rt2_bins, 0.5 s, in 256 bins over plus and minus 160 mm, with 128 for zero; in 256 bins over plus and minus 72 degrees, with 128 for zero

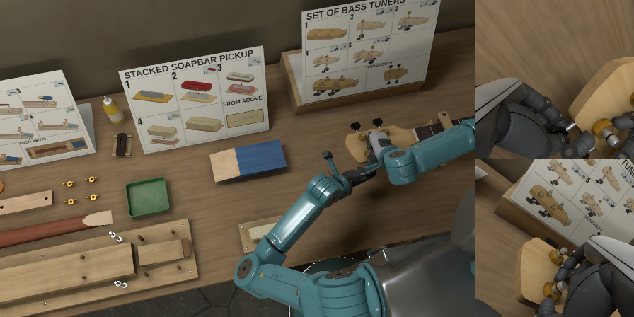R 419 -8 151, 2 0 -100, 96 -27 2, 15, tips 19 25 107, 17 66 108, 6 45 63. L 372 -4 132, 18 -98 -7, -5 -8 100, 0, tips 16 -39 124, 24 -55 125, 6 -54 125. Base. Camera 55 451 1273, 36 -7 -93, -20 -98 0

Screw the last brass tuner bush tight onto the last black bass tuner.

0 130 129 129 129 128 204 214 128 129 128 128 128 128 128 128 130 128 128 128 128 128 128 254 128 128 128 128 128 128 128 128 128 128 128 128
